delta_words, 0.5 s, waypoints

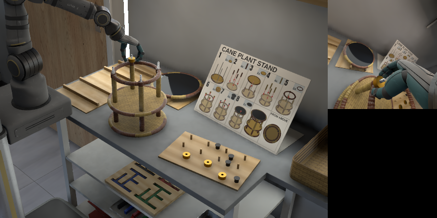R -123 761 1577, 0 100 0, 98 0 19, 35, tips 13 15 105, 18 63 105, 4 62 105. Base. Camera 1005, 0 53 84, 100 -1 0

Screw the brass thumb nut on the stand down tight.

R down 1 near 1 tipaway 0 close 10t500506500i499496500m500495500 B500500500
